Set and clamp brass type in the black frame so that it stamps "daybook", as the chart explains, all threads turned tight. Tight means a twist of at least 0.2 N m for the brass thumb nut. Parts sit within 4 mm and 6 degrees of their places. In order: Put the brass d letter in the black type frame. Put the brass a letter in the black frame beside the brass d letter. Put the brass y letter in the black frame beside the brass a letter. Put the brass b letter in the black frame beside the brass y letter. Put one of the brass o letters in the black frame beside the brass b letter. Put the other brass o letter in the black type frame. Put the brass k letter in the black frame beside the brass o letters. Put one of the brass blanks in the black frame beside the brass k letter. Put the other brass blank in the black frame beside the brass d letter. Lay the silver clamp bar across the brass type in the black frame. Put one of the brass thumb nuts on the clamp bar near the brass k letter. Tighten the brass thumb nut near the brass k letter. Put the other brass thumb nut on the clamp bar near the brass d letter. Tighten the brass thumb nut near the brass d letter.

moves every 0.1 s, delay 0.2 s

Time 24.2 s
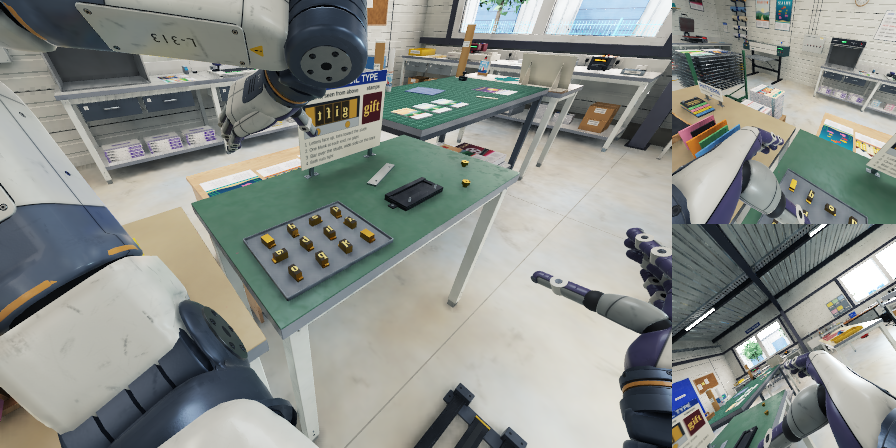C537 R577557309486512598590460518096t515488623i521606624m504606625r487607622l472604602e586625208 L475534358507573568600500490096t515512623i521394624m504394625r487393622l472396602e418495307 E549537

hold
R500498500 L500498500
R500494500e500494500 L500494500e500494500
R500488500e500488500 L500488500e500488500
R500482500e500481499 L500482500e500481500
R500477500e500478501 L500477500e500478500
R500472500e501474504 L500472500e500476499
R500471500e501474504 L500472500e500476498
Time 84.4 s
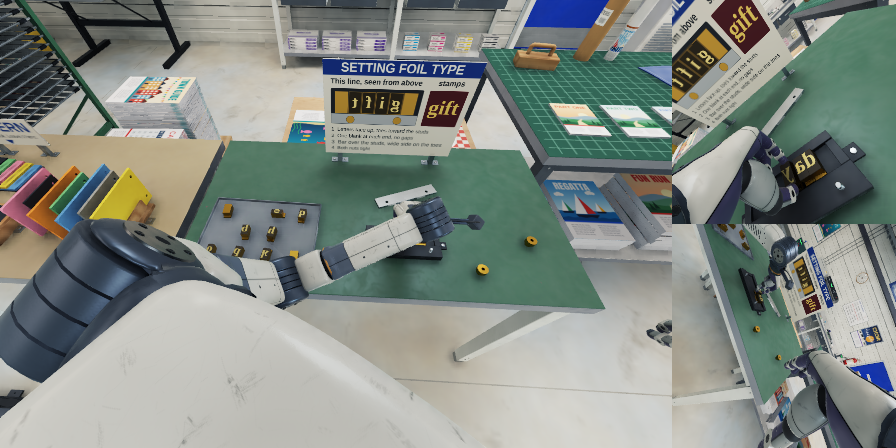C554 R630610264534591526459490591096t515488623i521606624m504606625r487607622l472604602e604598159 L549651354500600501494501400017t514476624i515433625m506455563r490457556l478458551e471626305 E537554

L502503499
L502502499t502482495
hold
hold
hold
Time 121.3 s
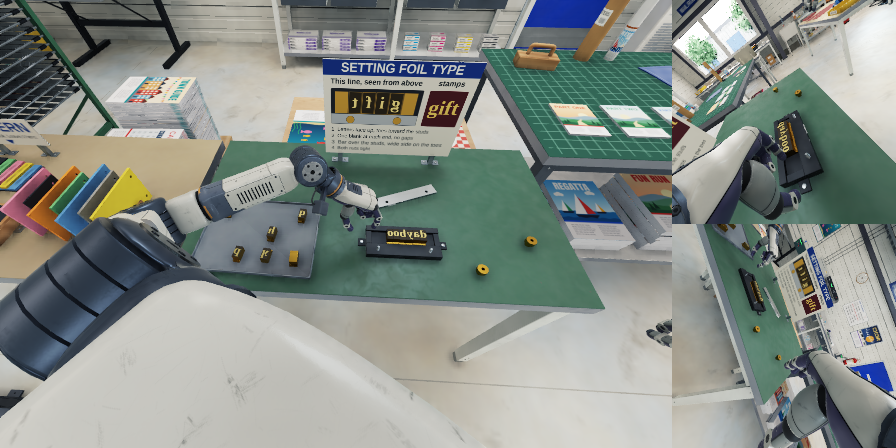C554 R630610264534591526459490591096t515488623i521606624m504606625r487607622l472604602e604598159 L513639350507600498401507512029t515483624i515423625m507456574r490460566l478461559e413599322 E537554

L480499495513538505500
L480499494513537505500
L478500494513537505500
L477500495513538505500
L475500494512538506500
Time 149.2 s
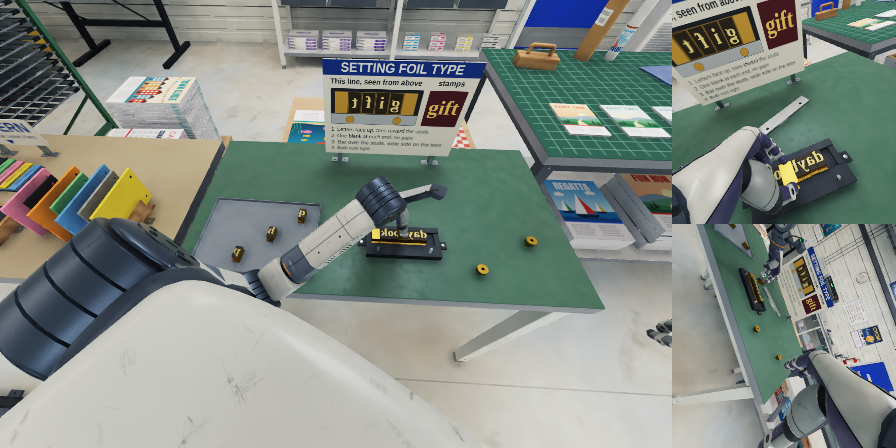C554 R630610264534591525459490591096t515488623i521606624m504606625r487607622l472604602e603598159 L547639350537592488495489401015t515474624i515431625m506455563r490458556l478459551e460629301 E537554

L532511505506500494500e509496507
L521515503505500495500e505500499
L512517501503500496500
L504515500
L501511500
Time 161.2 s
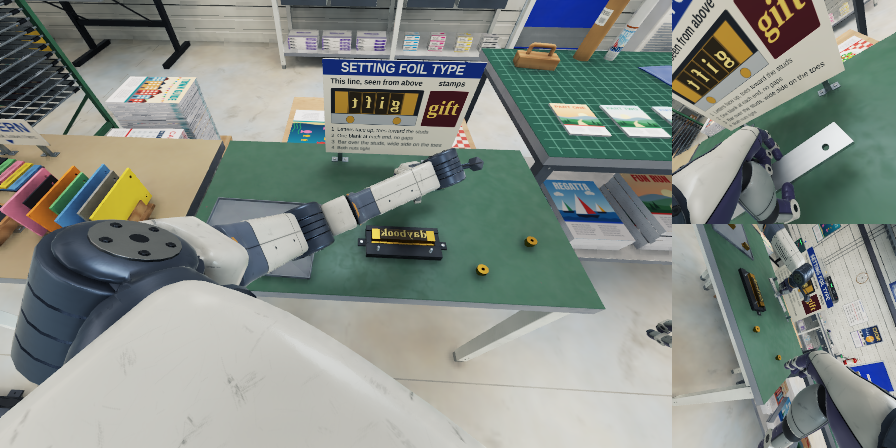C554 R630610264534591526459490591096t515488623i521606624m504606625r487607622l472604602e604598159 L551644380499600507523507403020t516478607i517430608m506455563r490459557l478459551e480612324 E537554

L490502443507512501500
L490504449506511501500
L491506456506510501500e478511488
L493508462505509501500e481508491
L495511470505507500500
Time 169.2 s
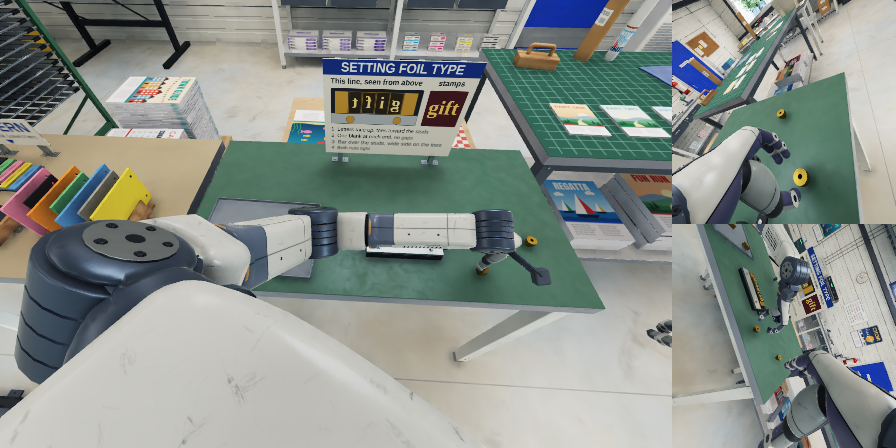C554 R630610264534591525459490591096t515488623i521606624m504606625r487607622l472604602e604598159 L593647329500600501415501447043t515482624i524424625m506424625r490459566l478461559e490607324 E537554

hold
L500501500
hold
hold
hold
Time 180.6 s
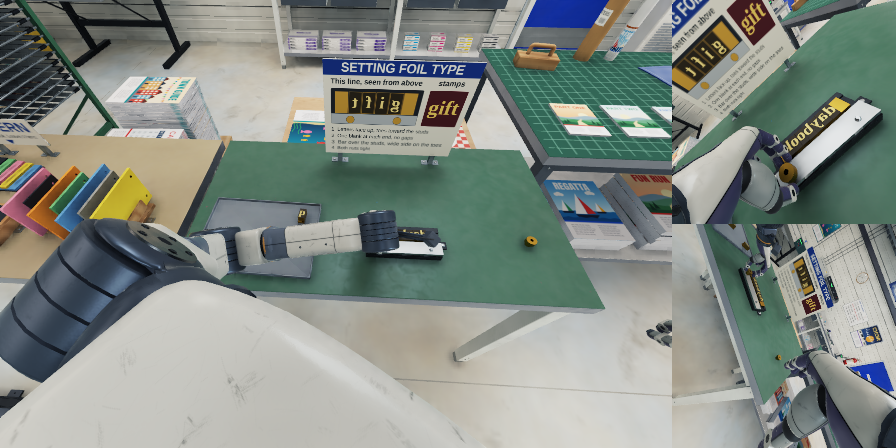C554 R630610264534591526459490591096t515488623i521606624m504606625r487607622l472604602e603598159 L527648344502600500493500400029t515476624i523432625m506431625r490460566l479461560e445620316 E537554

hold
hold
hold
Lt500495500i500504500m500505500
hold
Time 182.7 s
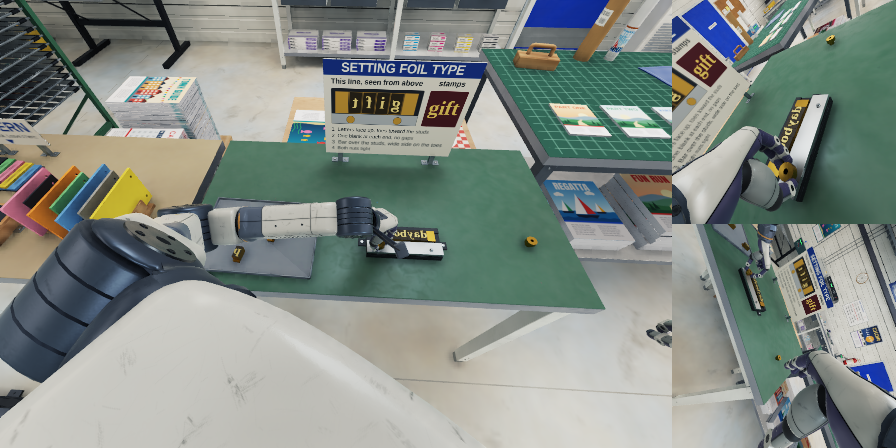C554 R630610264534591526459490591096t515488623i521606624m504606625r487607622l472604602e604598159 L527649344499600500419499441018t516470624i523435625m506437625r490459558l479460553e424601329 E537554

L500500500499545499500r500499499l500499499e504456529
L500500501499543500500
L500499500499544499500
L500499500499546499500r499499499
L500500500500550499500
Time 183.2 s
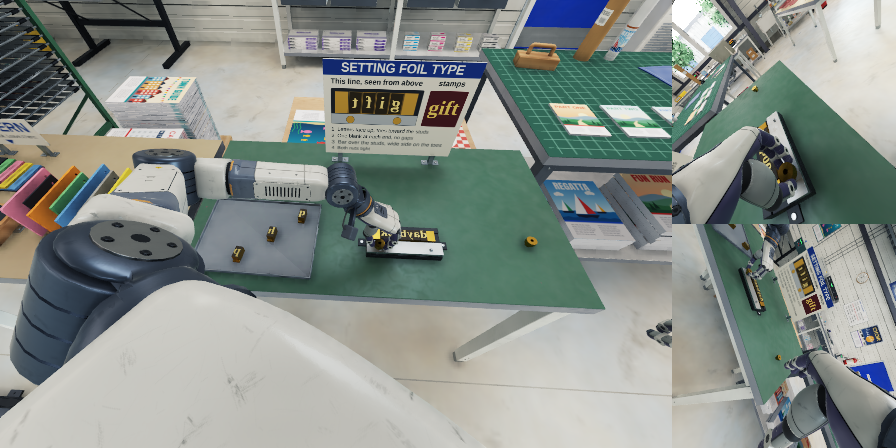C554 R630610264534591525459490591096t515488623i521606624m504606625r487607622l472604602e604598159 L527649344499600500401499517018t515469624i524436625m506436625r490458556l478458551e426585340 E537554

L501500500500555500500
L501499500500558500500
L501499500500559500500e554501511
L501499500500559500500
L501499500500557501500e553491508
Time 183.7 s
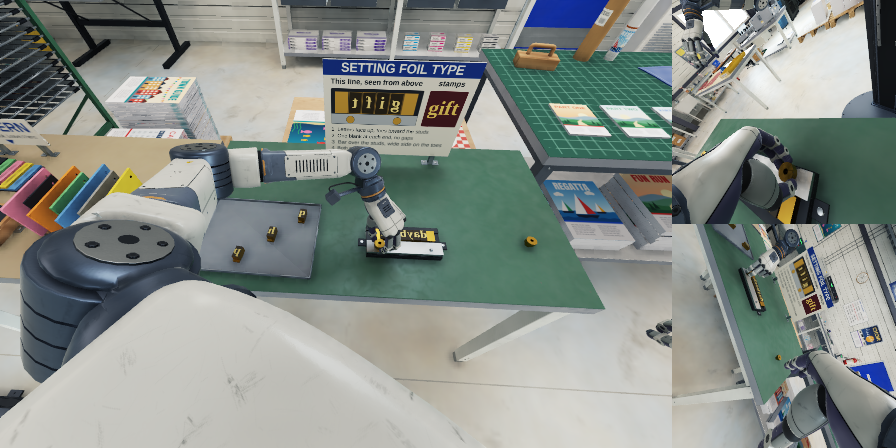C554 R630610264534591525459490591096t515488623i521606624m504606625r487607622l472604602e604598159 L527649344501600500459500591018t515469624i524436625m506436625r490458556l478458551e445587345 E537554

L501499500500546501500
L500499500500531501500
L500499500501516500500
hold
hold
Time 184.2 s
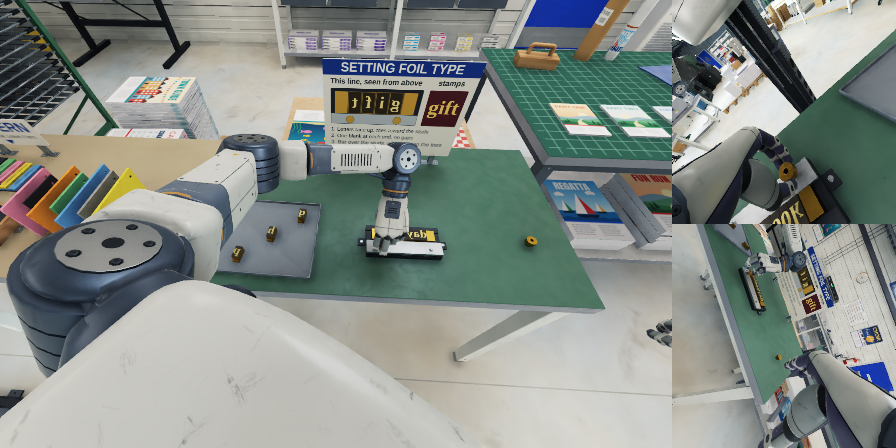C554 R630610264534591525459490591096t515488623i521606624m504606625r487607622l472604602e603598159 L528649344500600499523500597018t516469624i524435625m506436625r490458556l478458551e462584347 E537554

Lt499481494r500499500
hold
hold
hold
hold
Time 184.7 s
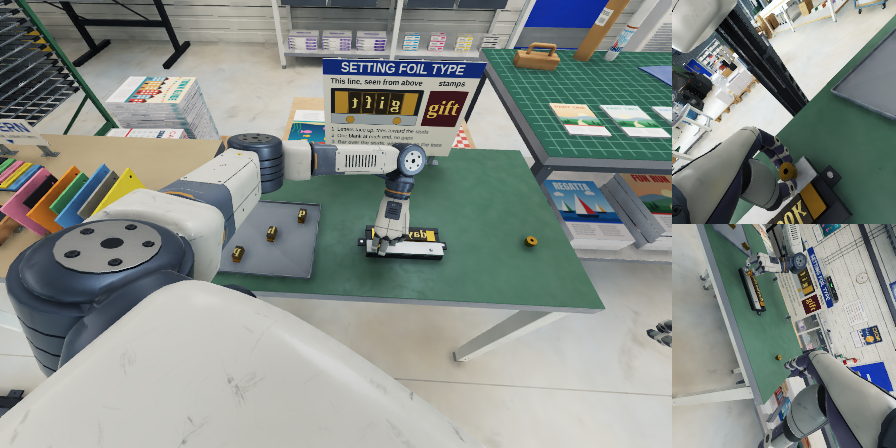C554 R630610264534591526459490591096t515488623i521606624m504606625r487607622l472604602e604598159 L528649344500600500524500597019t515469624i524435625m506436625r490457556l478458551e462584347 E537554

hold
L500499500500499500500t500490497i499505498m500505498
L500499500500496500500t500501500i500501500m500501500
L500499500500490500500t500502500i500498500m500498500
L499499500500481500500t500504500i500497500m500497500
L499499500500466500500t500502500i500497500e471500500
L499500500500452500500m500498500
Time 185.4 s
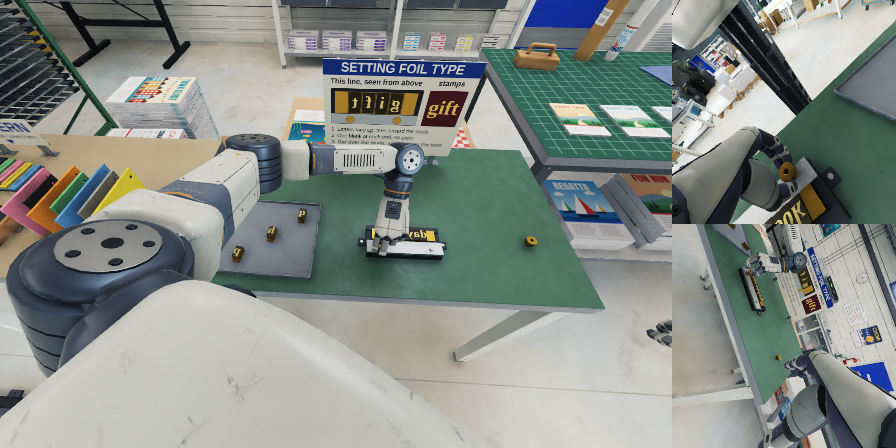C554 R630610264534591526459490591096t515488623i521606624m504606625r487607622l472604602e604598159 L528649344500600500516500599023t515472624i524434625m506434625r490457556l478458551e459585347 E537554

L498500500499444500500t500501500i500501500r500501502l500501501
L498500499499442500500t500502500i500501500r500500504l501503503
L499500499500442499500i500500501m500499500r500501505l500501504e448494491
L500500499500443499500i500499500r500501503l500501503
L500500499500447499500r500503504l500499504
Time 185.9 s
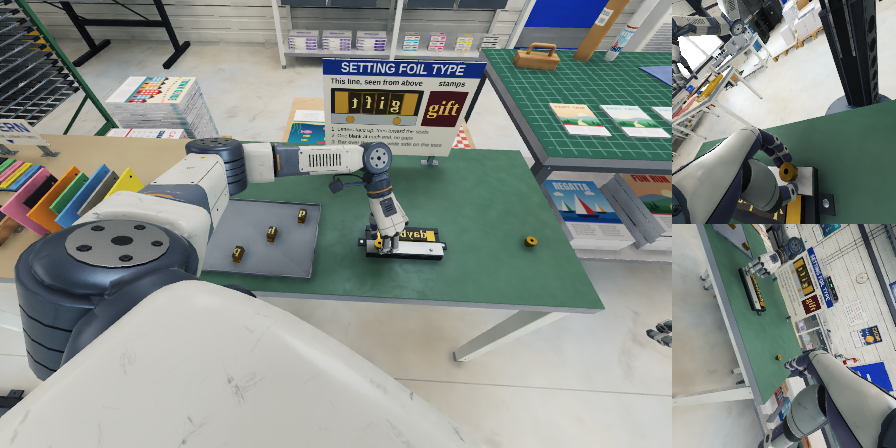C554 R630610264534591526459490591096t515488623i521606624m504606625r487607622l472604602e604598159 L527649344499600500431499572028t515475624i524432625m506432625r490457560l478460553e437585344 E537554

L500500498500451499500r500502504l501501505
L500500497500454499500r500501505e476511485
L500500498500454499500r500500502e482530476
L500501499500452500500r500500501e489546468
L500500500501449500500
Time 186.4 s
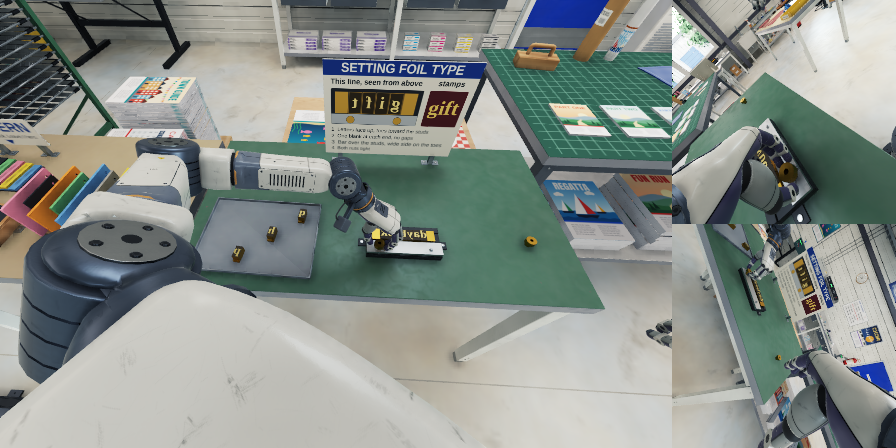C554 R630610264534591526459490591096t515488623i521606624m504606625r487607622l472604602e604598159 L527648344500600500400500506029t515475624i524431625m506431625r490460565l479461559e423587338 E537554

L500500500501445500500
L501500500501443500500
L502500500501442501500
L501500500501441501500
L501500500500442501500
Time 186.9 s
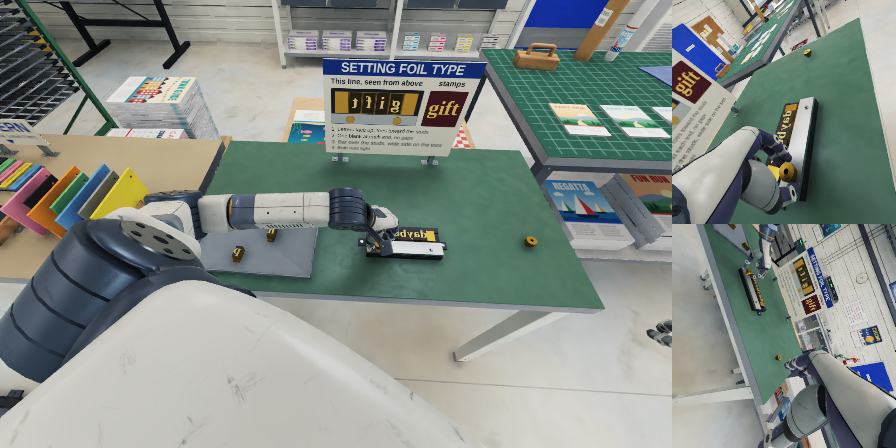C554 R630610264534591526459490591096t515488623i521606624m504606625r487607622l472604602e604598159 L527649344501600499431500427029t515475624i524431625m506431625r490460566l479461559e429608325 E537554

L500501499500453501500
L500501498500467502500
L500501499500483502500
hold
hold
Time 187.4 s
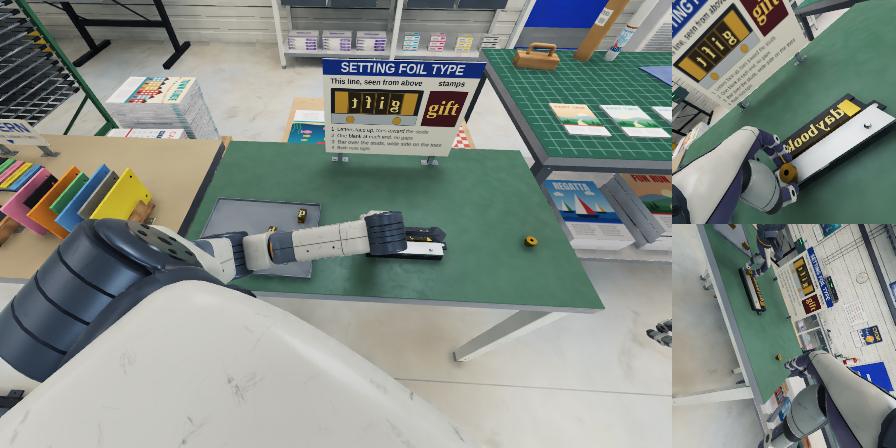C554 R630610264534591526459490591096t515488623i521606624m504606625r487607622l472604602e603598159 L527648344501600500502500400029t515475624i524431625m506431625r490460566l479461559e447621316 E537554

hold
hold
hold
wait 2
L500501500
hold
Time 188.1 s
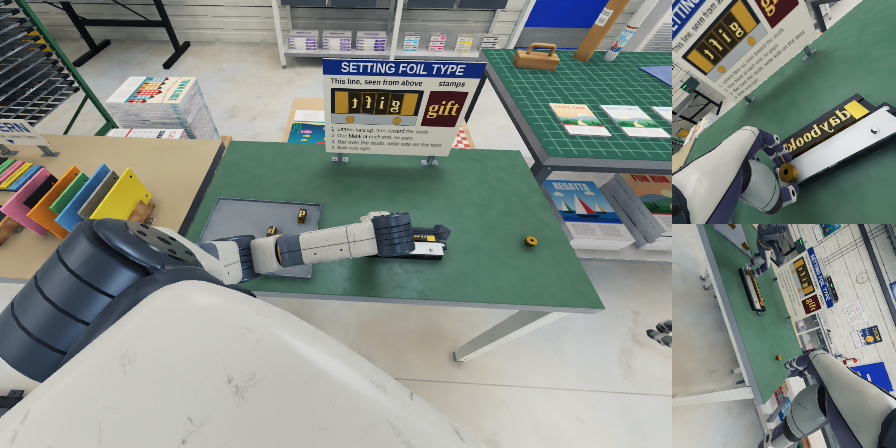C554 R630610264534591526459490591096t515488623i521606624m504606625r487607622l472604602e604598159 L528649344500600500503500400029t515475624i524431625m506431625r490460566l479461559e447621316 E537554

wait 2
Lt500496500i500504500m500505500
hold
Lt500496500i500504500m500505500
Lt500496500m500500499
Lt500498500i500501500m500502499
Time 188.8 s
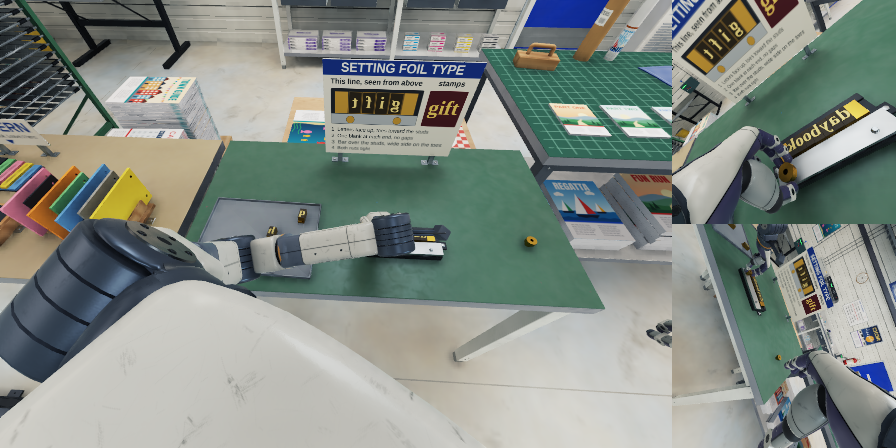C554 R630610264534591526459490591096t515488623i521606624m504606625r487607622l472604602e604598159 L528649344500600500503500400023t515472624i524434625m506434626r490460566l479461559e447621316 E537554

Lt501490498i499505499m500506498r500499498l500500498
Lt501486496i499507498m500509497r500500497l501500497
hold
L500500499500503500500t501486496i499508498m500509497r500500497l501499497
L500500499500511500500r500500497
L500500500500524500500l500500498
L500500500500540500500r500500497l500500498e460476519
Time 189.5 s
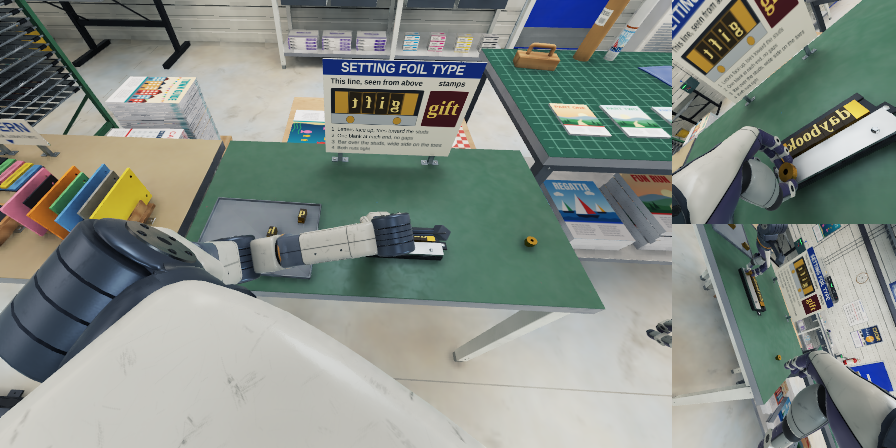C554 R630610264534591526459490591096t515488623i521606624m504606625r487607622l472604602e604598159 L528649343500600500500500400019t516470624i524436625m506435625r490460562l479460556e446620316 E537554

L499500500500552500500
L499500500500557499500t501485495r500499497l500499498
L499500500499559499500t501483494i498509497m500509496l500499498
L499500500499557499500t501481493i498510497m500510496
L500500500499555499500t501480493m500511496r500499499l500499499e483455528
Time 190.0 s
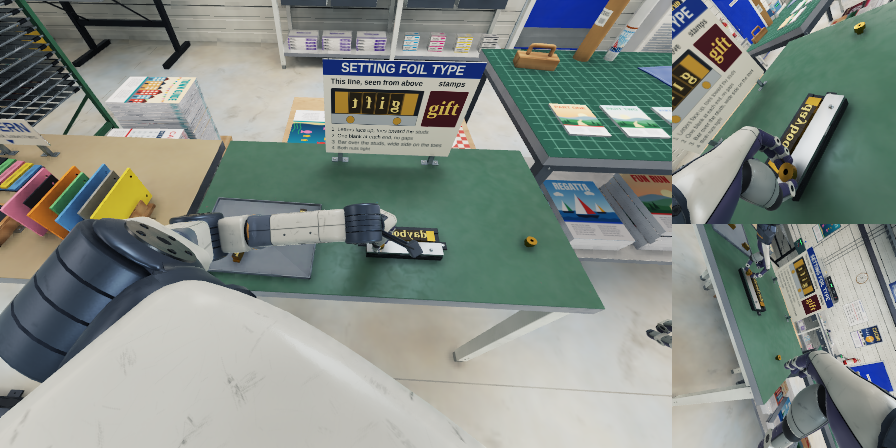C554 R630610264534591526459490591096t515488623i521606624m504606625r487607622l472604602e604598159 L528649343499600500426499433019t515470624i524436625m506436625r490459558l478460552e426605326 E537554

L500500500499550499500l500499499e495453531
L500500500499545499500t502480494r500499499e504455530
L499500501500543500500
L500500501500544500500
L500500501499546500500t503480493r499498499
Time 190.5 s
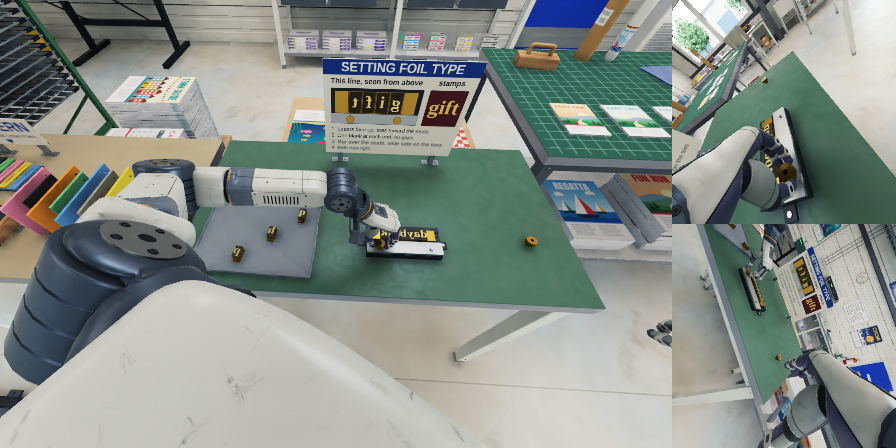C554 R630609264534591525459490591096t515488623i521606624m504606625r487607622l472604602e604598159 L527649344499600500400499502019t514470624i524437625m506436625r490458556l478458551e424585339 E537554

L500500501499550500500
L500500501499555500500
L501500500499558500500
L501500500500559500500
L501500500500559500500e555498508
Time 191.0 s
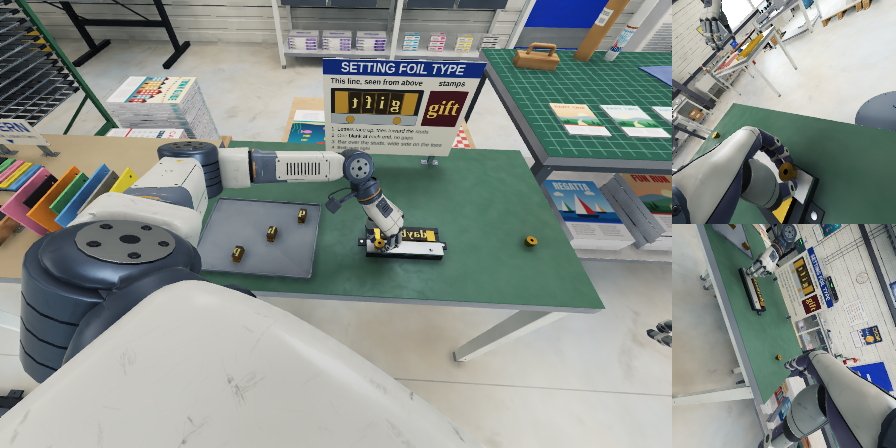C554 R630610264534591525459490591096t515488623i521606624m504606625r487607622l472604602e604598159 L527649344500600500434500575019t516469624i524436625m506436625r490457556l478458551e440586344 E537554

L501500500500557500500e553491508
L501500500500546501500
L501500500500532501500
L500500500500516500500
L500500500501506500500t500480493
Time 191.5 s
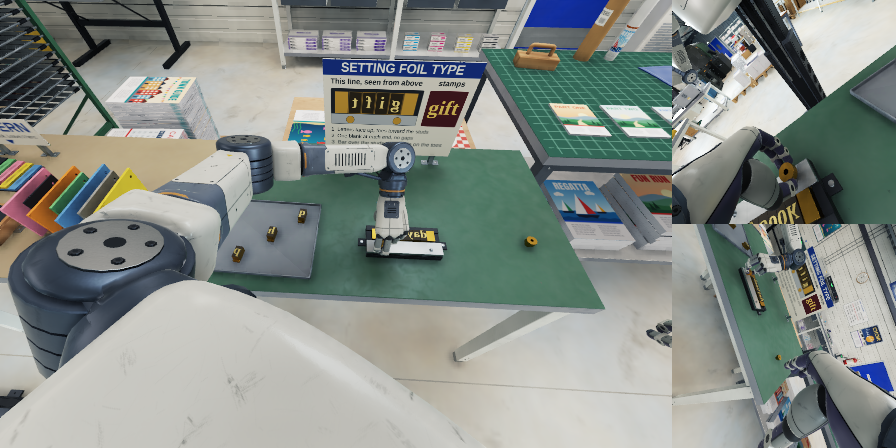C554 R630610264534591525459490591096t515488623i521606624m504606625r487607622l472604602e603598159 L528649344500600499519501598019t517470624i524436625m506436625r490457556l478458551e461584347 E537554

hold
Lt499487496i499507498m499507497
hold
L500500500500499500500t500493498i500504499m500504499
L500500500500498500500t501500500i499500500m501500500
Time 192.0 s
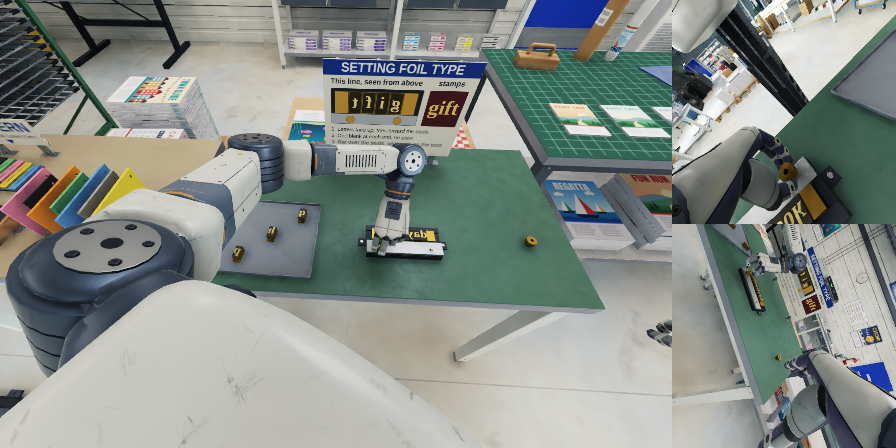C554 R630610264534591526459490591096t515488623i521606624m504606625r487607622l472604602e604598159 L528649344500600500524500597019t516470624i524436625m506436625r490457556l478458551e462584347 E537554

L500500500500493500500t500502500i500498500m501498500
L500500500500486500500t500503500i500496500m500496500
L500500500500474500500t500503500e478500500
L500500500500459500500
L499500500500448500500r500502504l500501503
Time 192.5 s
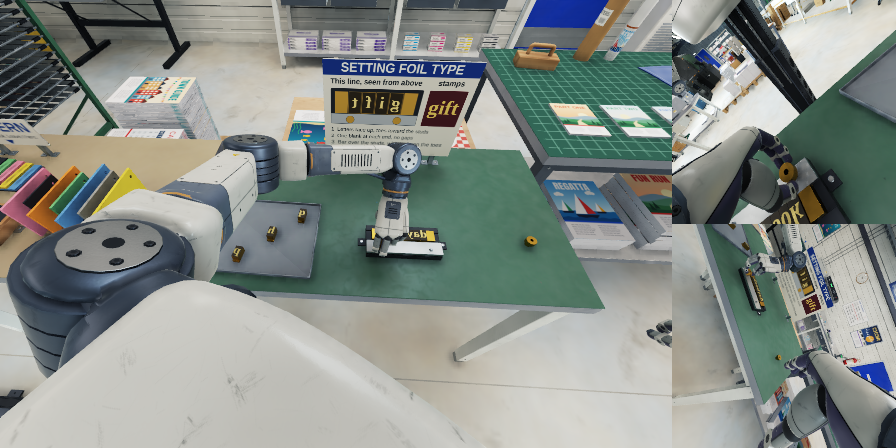C554 R630610264534591526459490591096t515488623i521606624m504606625r487607622l472604602e603598159 L528649344500600500506500600026t516473624i524432625m506432626r490457556l478458551e458585347 E537554

L498501500500442500500t500501500
L498500500500441499500t499501500r500502507l501502506e446496492
L499500500500441499500r500500504l501501503
L499499499500445499500r500500504l500500503
L500500498500450499500l500500502
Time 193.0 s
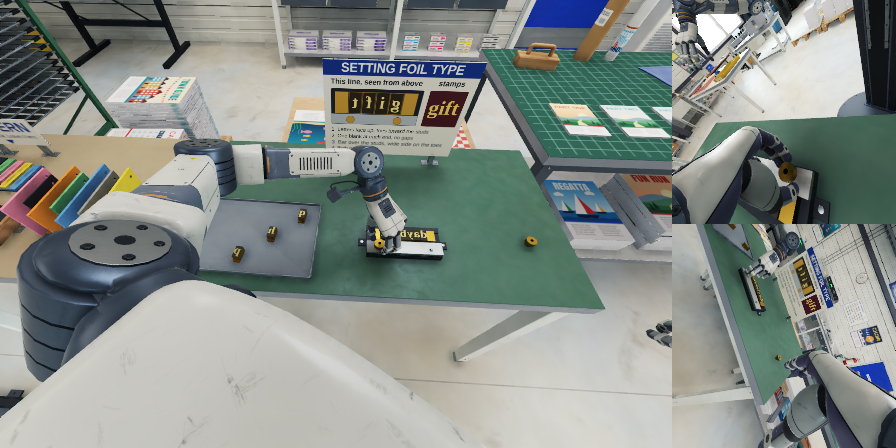C554 R630610264534591526459490591096t515488623i521606624m504606625r487607622l472604602e604598159 L527649344499600500424499565029t515475624i524432625m506431626r490459562l478460556e435584344 E537554

L500500498500454499500r500500502e474503488
L501500498500455499500r500500502e479519481
L501500498500454500500l501500501e485536473
L500500499501452500500r500501501e493544469
L500500500501448500500r500501501
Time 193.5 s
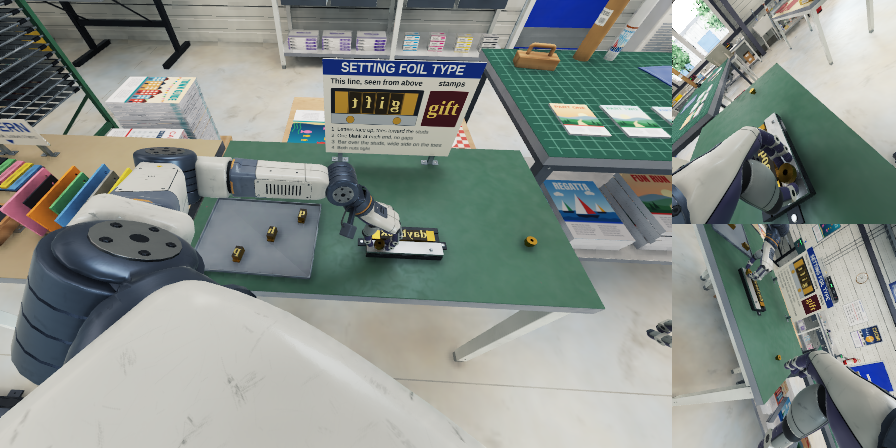C554 R630610264534591526459490591096t515488623i521606624m504606625r487607622l472604602e604598159 L527649343499600499401499483029t515475624i524432625m506431626r490459565l478460559e423589336 E537554

L500500501501445500500l500501501
L501500501501443500500
L501500500501442501500
L501500500501441501500
L501500499500446501500
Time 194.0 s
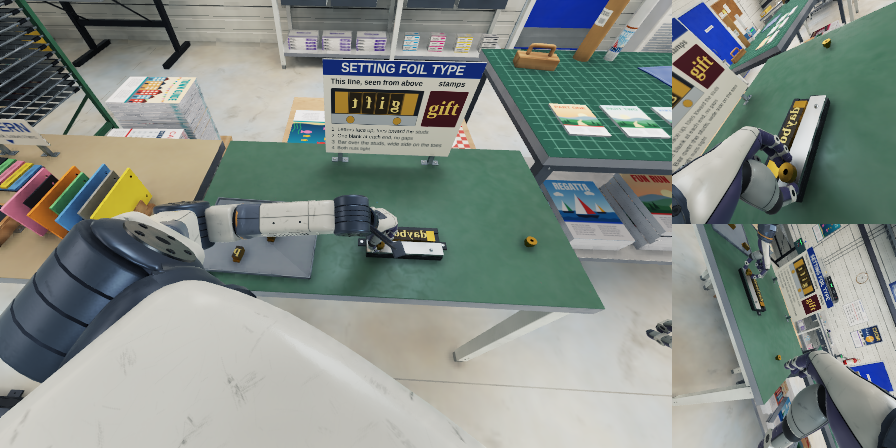C554 R630610264534591526459490591096t515488623i521606624m504606625r487607622l472604602e604598159 L528649344501600499454500411029t515475624i524432625m506431626r490460566l478461560e430610323 E537554

L501500499500459501500
L500500499500473502500e530513491
L499501499500487502500
hold
L500500500
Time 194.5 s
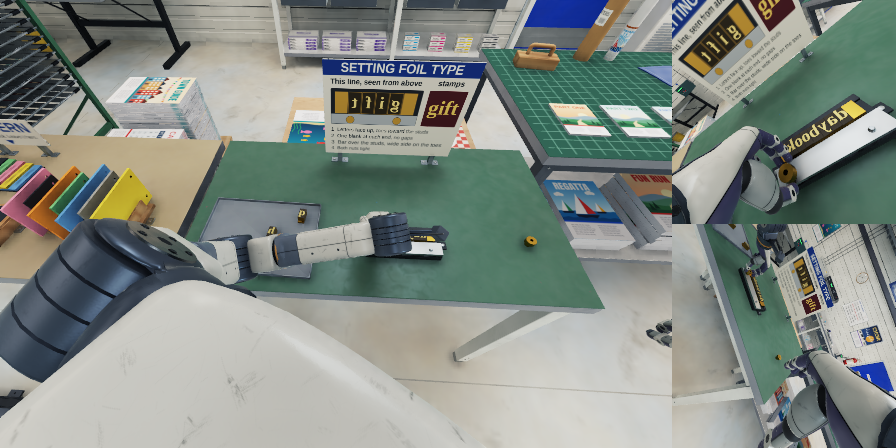C554 R630610264534591526459490591096t515488623i521606624m504606625r487607622l472604602e603598159 L528649343500600500504500400029t515475624i524432625m506431626r490460566l478461560e447621316 E537554

hold
Lt500497500i500504500m500505500
Lt500495500i500506500m500506500
Lm500506500
Lt500496500m500501499
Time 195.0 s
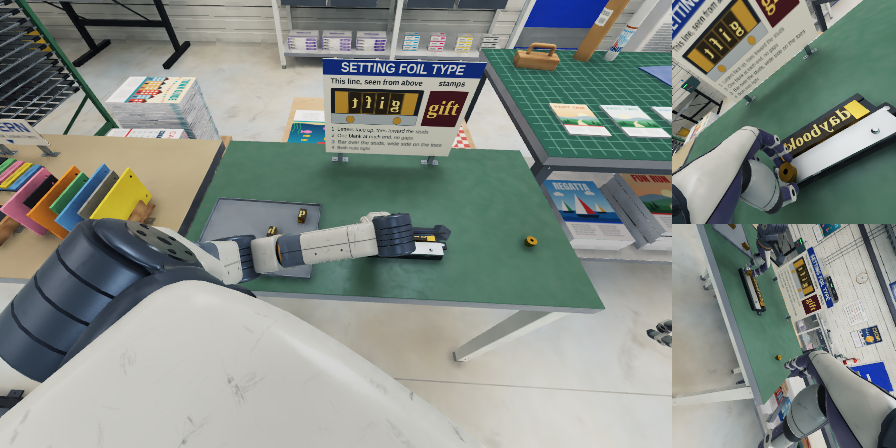C554 R630610264534591526459490591096t515488623i521606624m504606625r487607622l472604602e604598159 L528649344500600500504500400022t515472624i524435626m506434626r490460566l478461560e448621316 E537554

Lt500498499m500503498
Lt501490497i499506498m500507497r500500498l501499498
Lt501482495i498510497m500511496r500500497
Lt502480493i498512496m500512495l501499497
Lr500500497
L500500499500507500500m499512496r500500497l501500498
L500500500500516500500t502481494l500500498
L500500500500531500500r500500497l500500498
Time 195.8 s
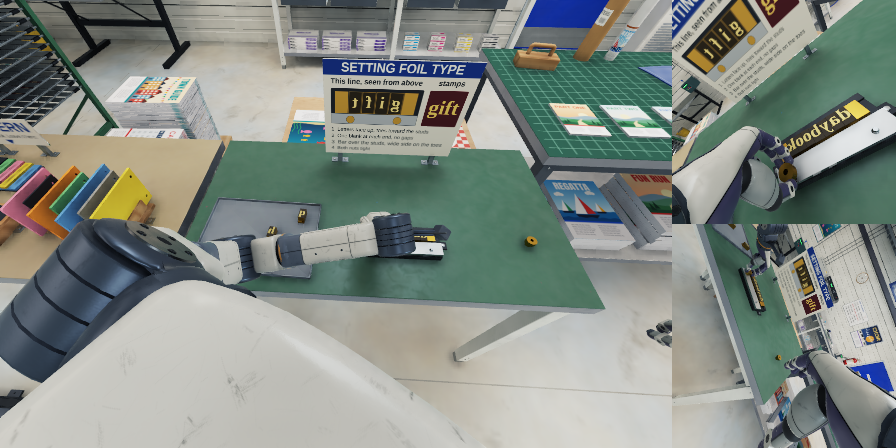C554 R630610264534591526459490591096t515488623i521606624m504606625r487607622l472604602e604598159 L528649343500600500503500400018t515470624i525437625m507436625r490460563l479460556e447621316 E537554

L500500500500545500500
L499500500500555499500r500499497l500499498e449462525
L499500500499558499500
L499500500499558499500
L500500500499557499500r500499498l500499498
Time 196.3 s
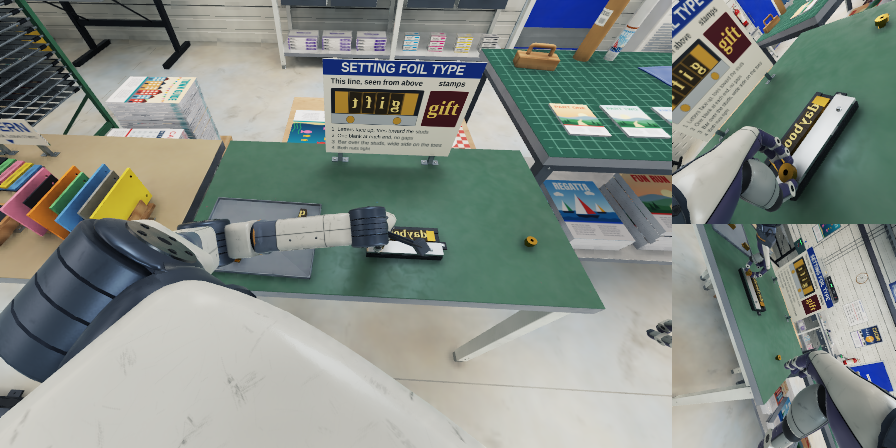C554 R630610264534591526459490591096t515488623i521606624m504606625r487607622l472604602e604598159 L528649344499600500434500425018t516470624i524437625m506437626r490459558l478459553e428607325 E537554

L500500500499553499500e488455527
L500500500499548499500e499452531
L499500501500544499500m500510496r500499499e507458528
L499501501500543500500
L500500501500544500500
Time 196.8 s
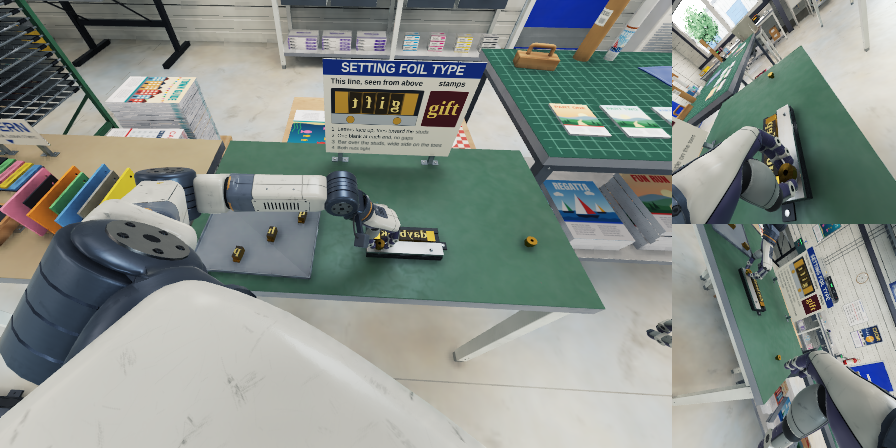C554 R630610264534591525459490591096t515488623i521606624m504606625r487607622l472604602e604598159 L528649344499600500400499494018t516470624i524438625m506437626r490458556l478458551e424586338 E537554

L500500501499548500500
L500501501499552500500t499480493r499499500
L500500501499557500500
L501500501499559500500
L501500501500560500500
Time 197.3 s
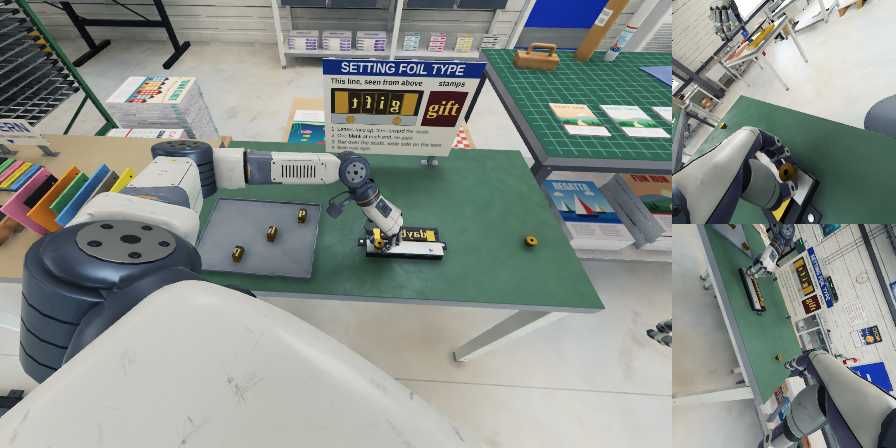C554 R630610264534591526459490591096t515488623i521606624m504606625r487607622l472604602e604598159 L527649344500600501425500567018t516470624i524437625m506437626r490457556l478458551e437586344 E537554

L501500500500559501500e556496508
L501500500500553501500
L501500501500540501500e538492504
L501500500500525501500
hold
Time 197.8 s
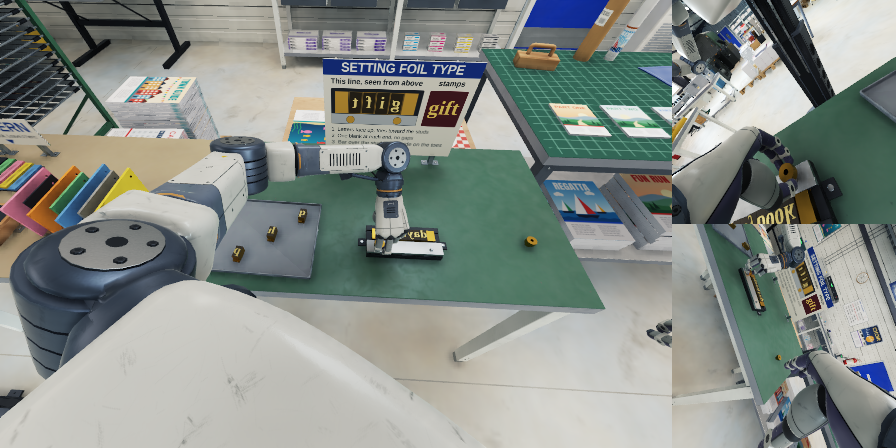C554 R630610264534591525459490591096t515488623i521606624m504606625r487607622l472604602e604598159 L528649344501600500509500600018t516470624i525437625m506437626r489457556l478458551e459585347 E537554

L501500500500504501500
hold
hold
L501500500501499500500t499485495i498509497m500508496
L501500500501496500500t499494499i499503499m500503499
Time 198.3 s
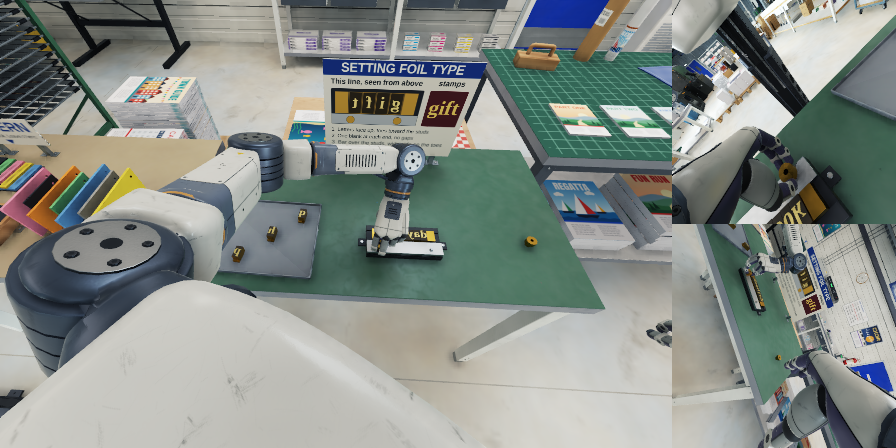C554 R630610264534591526459490591096t515488623i521606624m504606625r487607622l472604602e604598159 L528649344500600499524501597018t516470624i525437625m506437626r489457556l478458551e463584347 E537554

L501500500500490500500t500501500i500499500m500499500
L500500500500481501500t500503500i500497500m500497500
L500501500500466501500t500504500i500496500m500496500
L499501500500452500500e456503497
L499500500500444500500
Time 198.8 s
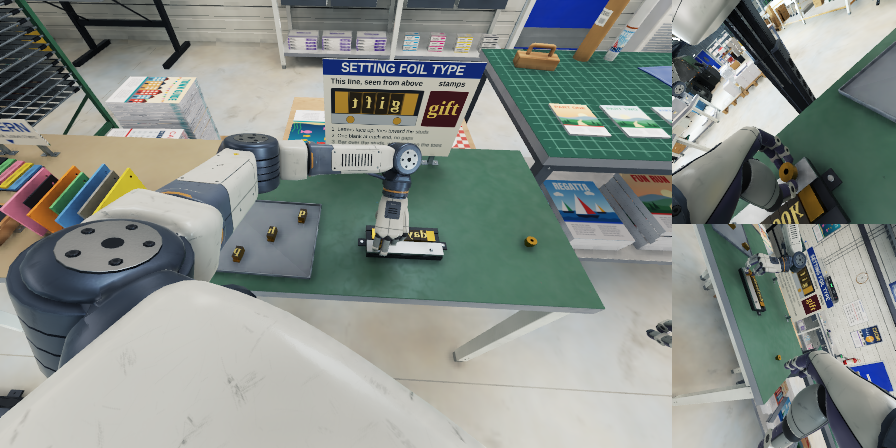C554 R630610264534591526459490591096t515488623i521606624m504606625r487607622l472604602e604598159 L528649344500600500507500600023t516472624i525434626m506434626r489457556l478458551e457585347 E537554

L498499500500442500500i500499500m500499500r500500503l500500502
L498500499500441500500i499499500r500500504l500501503
L499500499500442499500t499501500r501504505l501502506e453491491
L500500499500446499500r500502505l501501504
L500499499500452499500r500500503e470495491
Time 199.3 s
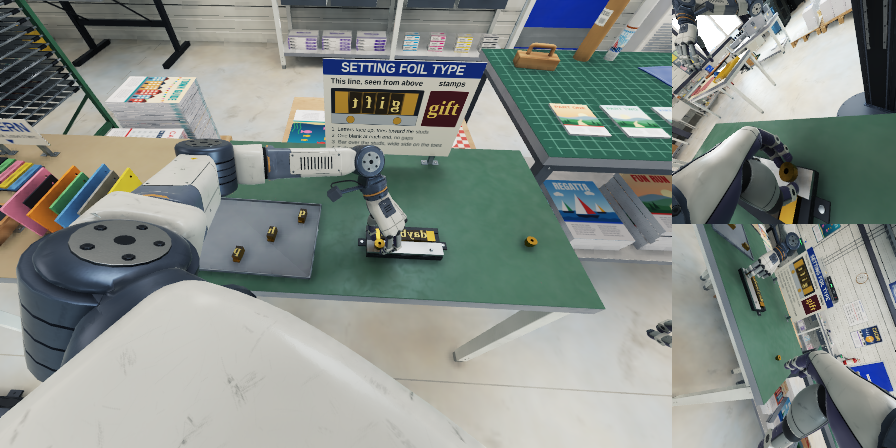C554 R630610264534591526459490591096t515488623i521606624m504606625r487607622l472604602e604598159 L527649344499600500424499565028t516475624i524431625m506431626r490457559l478459553e433584343 E537554

L500500497500455499500r500499503l500500502e476512484
L500500498501455499500r500500502e481529476
L500500499501454500500r500501503e488542470
L500500500501450500500l500500501
L500500500500446500500e509544472
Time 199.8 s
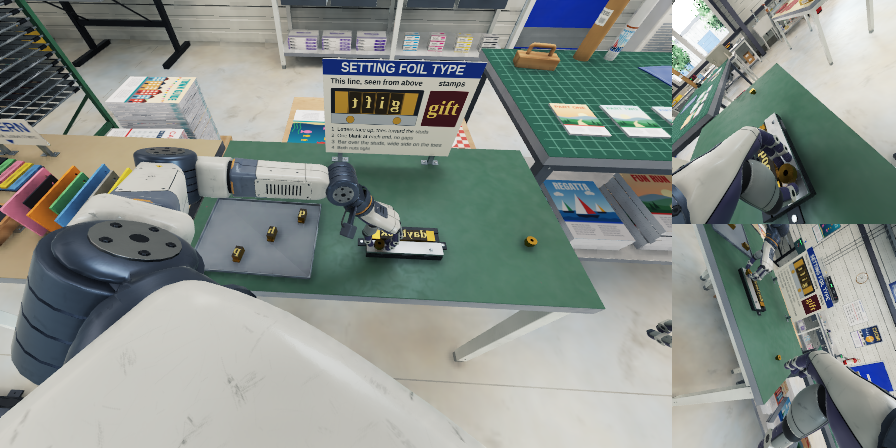C554 R630610264534591526459490591096t515488623i521606624m504606625r487607622l472604602e604598159 L527649344500600500400500491029t515475624i524431625m506431626r490459564l478460558e422591335 E537554

L501500501501444500500
L501500500501442501500l501501501
L501500500501441501500
L501500500501442501500
L500501499500452501500e547528480
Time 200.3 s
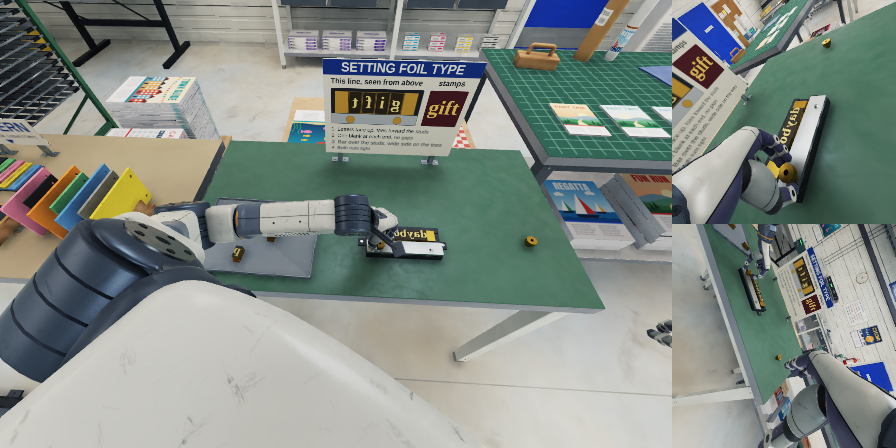C554 R630610264534591526459490591096t515488623i521606624m504606625r487607622l472604602e604598159 L528649344501600499445500416029t515475624i524431625m506431626r490460566l478461559e433612322 E537554

L500500499500466501500
L499500499500482502500
hold
L500500500500498501500
hold
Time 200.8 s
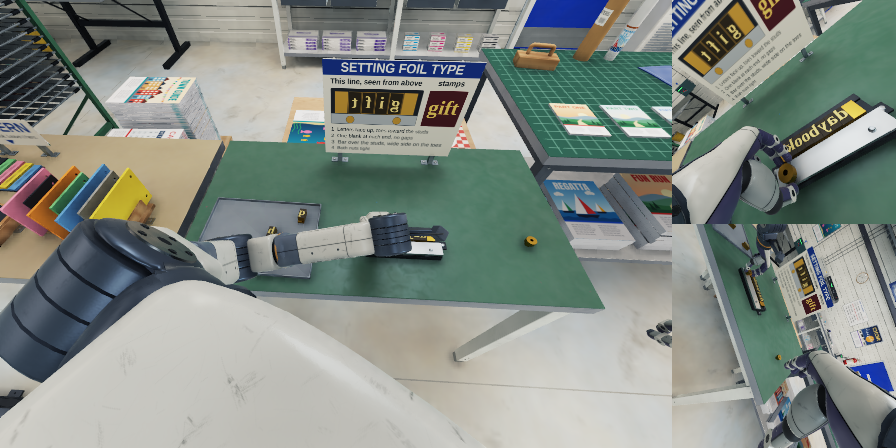C554 R630610264534591526459490591096t515488623i521606624m504606625r487607622l472604602e604598159 L528649343500600500503500400029t515475624i524431625m506431626r490460566l479461560e447621316 E537554

hold
Lt500496500i500505500m501506499
hold
Li500506500m500506500
Lt500496501i500506500m499500500
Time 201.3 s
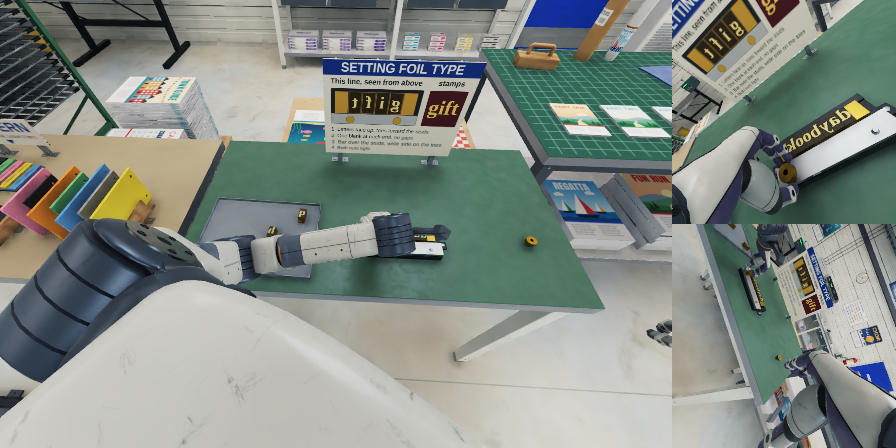C554 R630610264534591526459490591096t515488623i521606624m504606625r487607622l472604602e604598159 L528649344500600500504500400024t515473624i524434626m507434626r490460566l479461560e448621316 E537554

Lt500495499i500503499m499503498r500500499
Lt501487496i499506497m500507496r500500497l500500498
Lt501484495i498507497m500509497l501500497
Lt501487496m500508497r500500497
L500500499500503500500t501487496i499508498m500509497r500500497l501499497
